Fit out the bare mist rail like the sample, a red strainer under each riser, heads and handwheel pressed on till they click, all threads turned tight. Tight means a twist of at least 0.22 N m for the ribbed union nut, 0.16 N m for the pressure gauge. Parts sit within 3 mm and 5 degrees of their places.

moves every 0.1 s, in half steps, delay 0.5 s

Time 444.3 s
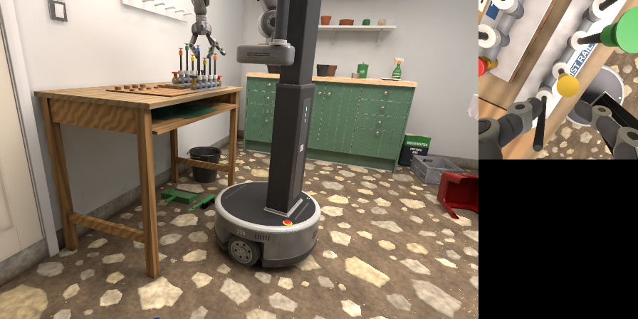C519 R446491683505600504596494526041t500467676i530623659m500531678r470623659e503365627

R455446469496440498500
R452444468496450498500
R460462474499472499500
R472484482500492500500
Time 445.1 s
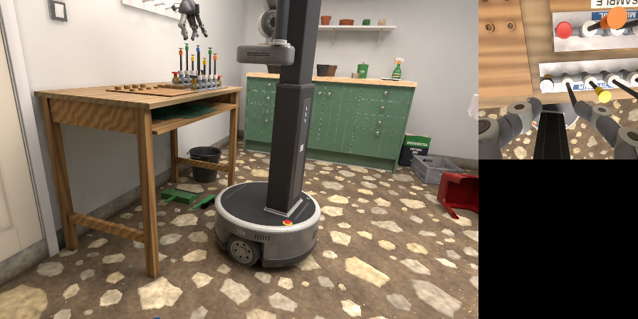C519 R429470670502600505541495591042t500466676i530622660m500531678r470622659e509363626

hold
B500500504
B500500510
B500500517
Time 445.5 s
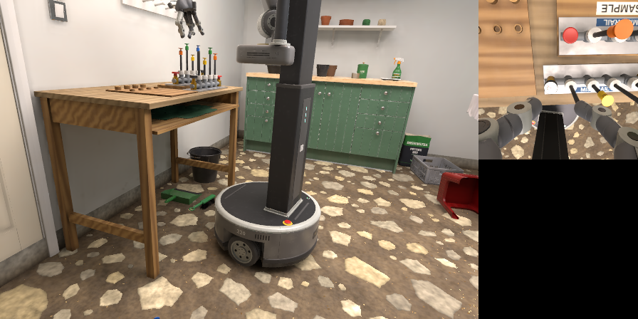C519 R427469668502600505541495591042t500466676i530622660m500531678r470622659e508364626

B500500524
B500500531
B500500538
R500500497 B500500544
B500500549
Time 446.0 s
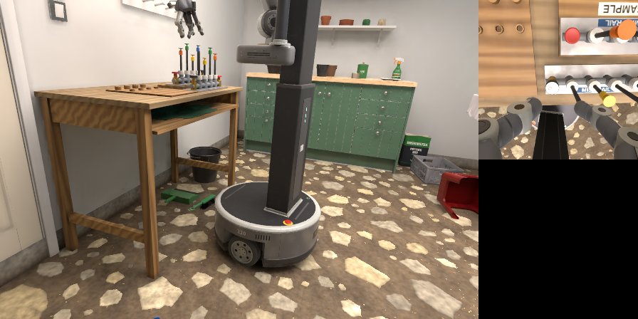C519 R426469666502600505539495592042t500466676i530622660m500531678r470622659e508364625

B500500555
B500500560
B500500565
B500500568
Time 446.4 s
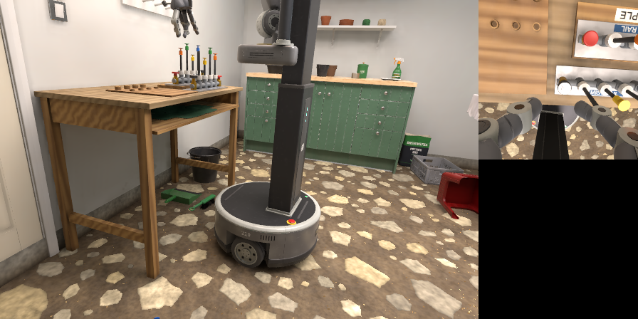C519 R421469653501600505530495595042t500466676i530622660m500531678r470622659e507364620

R500498500500498500500 B500500572
B500500575
R501500499 B500500578
B500500580
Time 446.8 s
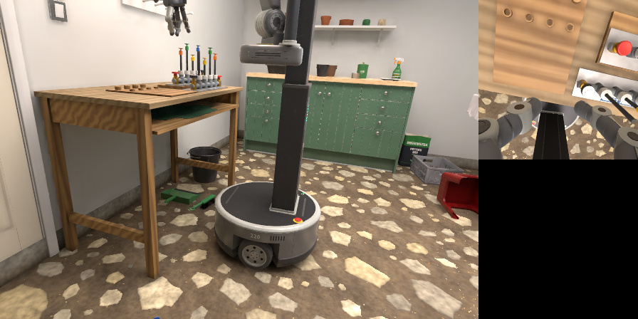C519 R417469630501600505513495599042t500466676i530622660m500531678r470622659e507364612

B500500582
R500500500 B500500582
B500500582
B500500582
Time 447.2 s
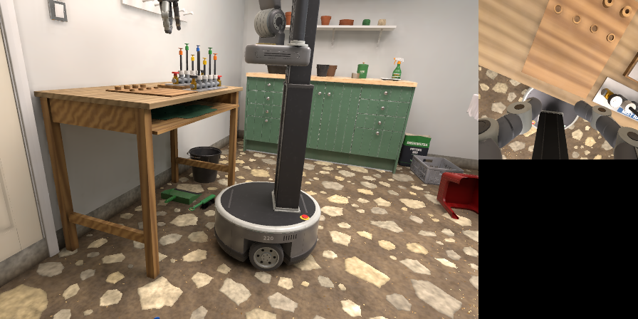C519 R417469600500600505489495599042t500466676i530622660m500531678r470622659e510364603

B500500582
B500500580
B500500577
B500500574
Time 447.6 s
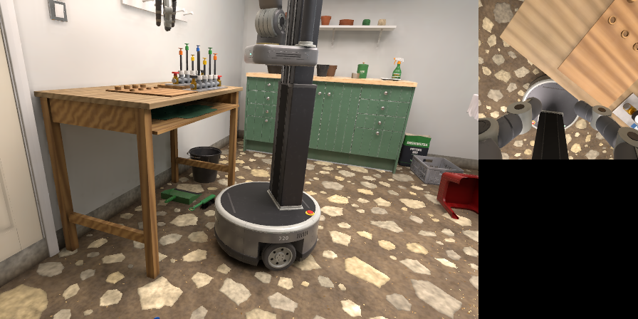C519 R426469567498600505465495593042t500466676i530622660m500531678r470622659e514364594

B500500571
B500500567
B500500563
R499500501 B500500558
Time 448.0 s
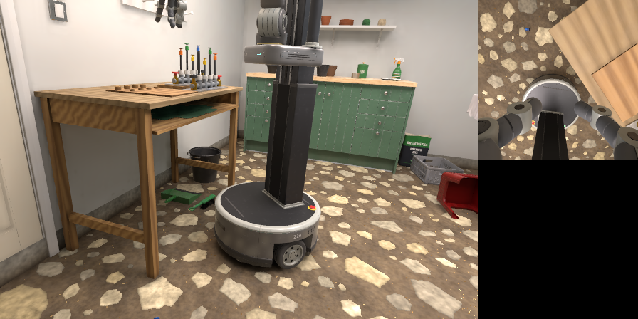C519 R442469538497600504442495582042t500466676i530622660m500531678r470622659e521364586

B500500553
B500500547
B500500541
B500500535
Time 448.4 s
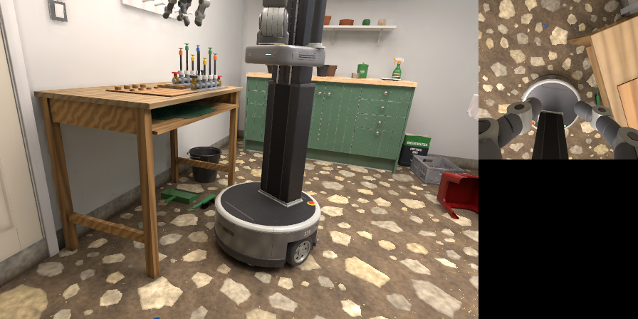C519 R461469517496600504426495567042t500466676i530622660m500531678r470622659e528364581

R499500501 B500500528
B500500521
B500500515
R497498500500502500500 B500500508
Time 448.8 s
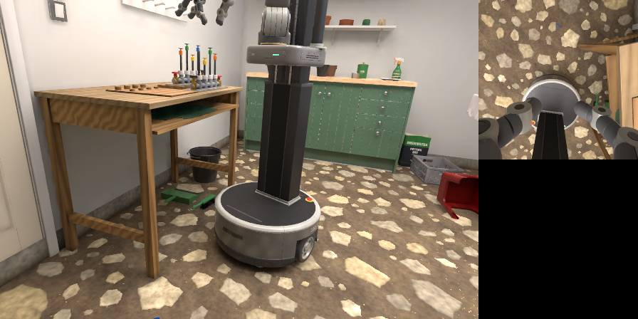C519 R478469504496600503417495555042t500466676i530622660m500531678r470622659e534364578

hold
R499500501
hold
hold
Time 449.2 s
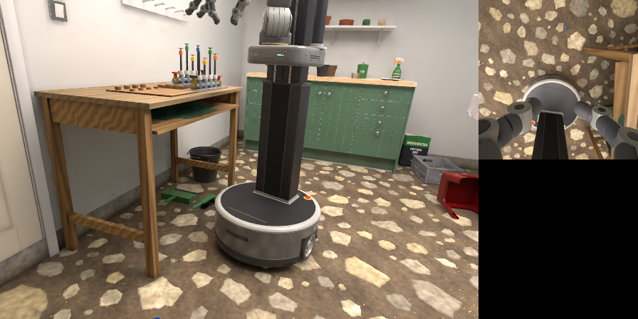C519 R487469499495600502412495548042t500466676i530622660m500531678r470622659e537364577

hold
R500502500
R500506500
R500512500e500514500
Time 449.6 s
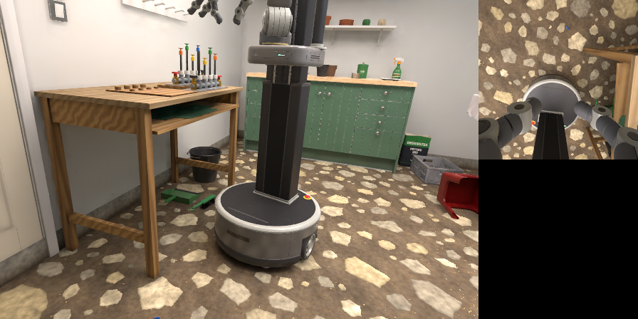C519 R488469499495600503412495548042t500466676i530622660m500531678r470622659e537364577

R500518500e500524503
R500524500e500528503
R500530500e500530500
R500538500e500536500
R500542500e500540500
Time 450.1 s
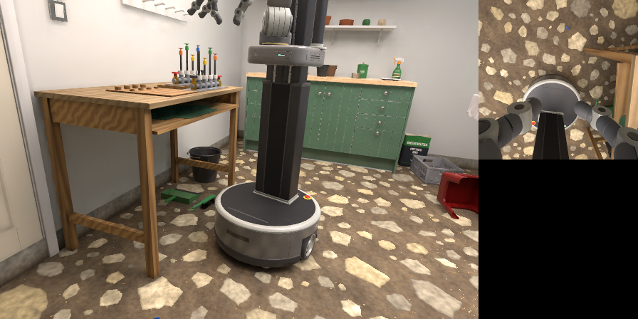C519 R488470499495600502412495548042t500466676i530622660m500531678r470622659e537365577

R499546501e500542497
R499550501e500542497
R500546500e500542497
R500540500e500540500
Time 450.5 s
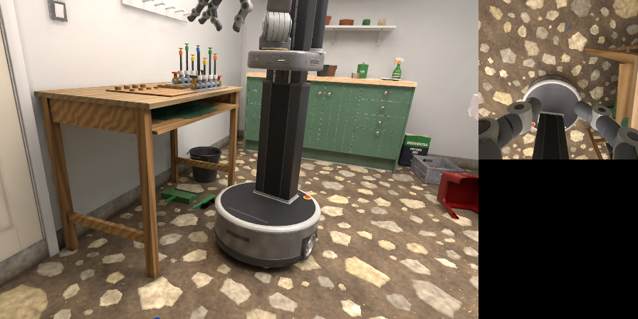C519 R488476499495600502412495548042t500466676i530622660m500531678r470622659e537372577

R500538500e500538503
R500538500e500540500
R500540500e500540500
R500540500e500540500
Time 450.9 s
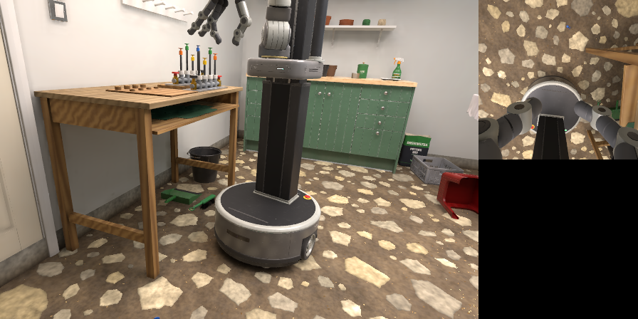C519 R488487499495600503412495548042t500466676i530622660m500531678r470622659e537381576

R500538500e501540501
R500540500e500540500
R500540500e500540500
R500542500e500540500
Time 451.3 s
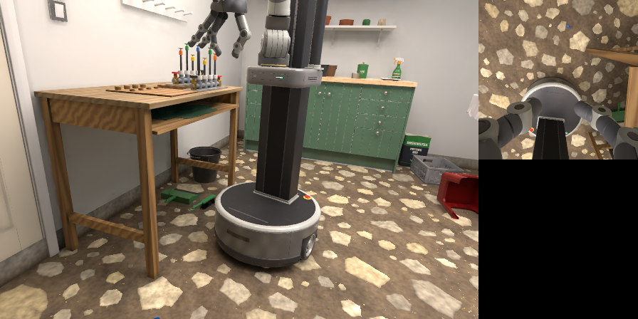C519 R488496499495600503412495548042t500466676i530622660m500531678r470622659e537390576

R501540501e500540500
R501538501e501540501
R500538500e500540503
R500542500e500540500
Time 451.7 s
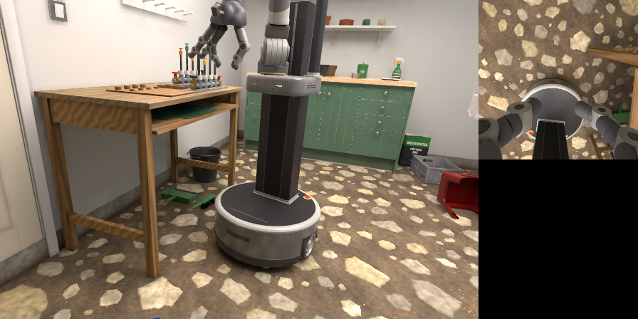C519 R488505499495600503412495548042t500466676i530622660m500531678r470622659e537399576

R500542500e500540500
R500538500e500540500
R500536500e500540500
R500538500e500540500
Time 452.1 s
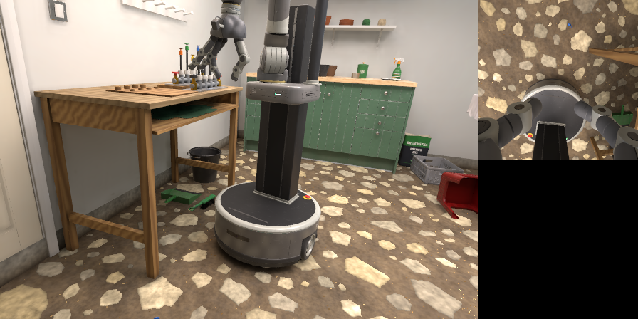C519 R488514499495600503412495548042t500466676i530622660m500531678r470622659e537408576

R500542500e500540500
R500542500e500540500
R499538501e500540500
R499538501e500540500
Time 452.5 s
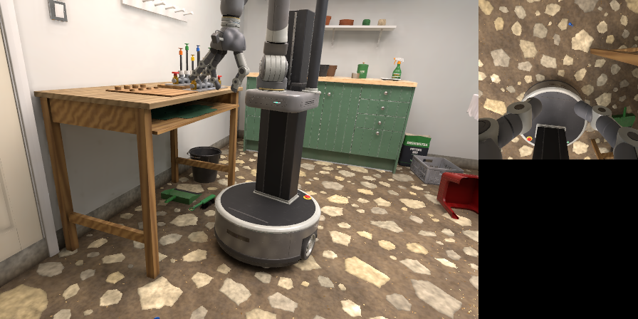C519 R488523499495600503412495548042t500466676i530622660m500531678r470622659e537417576

R500538500e500540500
R500540500e500540500
R500542500e500540500
R500538500e499540501
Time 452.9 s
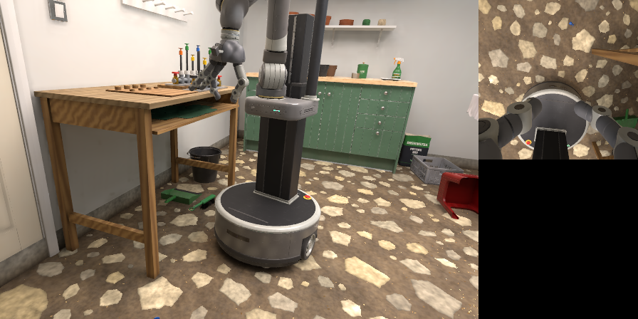C519 R488532499495600503412495548042t500466676i530622660m500531678r470622659e537426576

R500540500e500540500
R500540500e500540500
R500542500e500540500
R500538500e500540500
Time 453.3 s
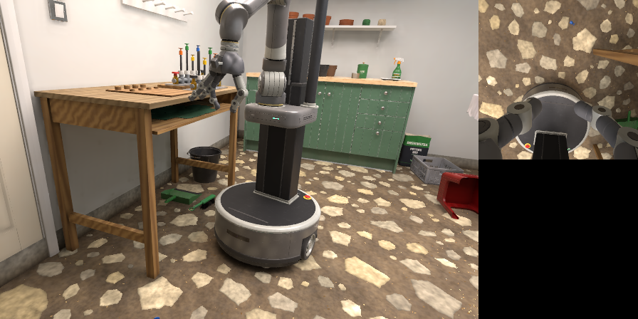C519 R488541499495600502412495548042t500466676i530622660m500531678r470622659e537435576

R500538500e500540500
R500540500e500540500
R500540500e500540500
R500540500e500540500
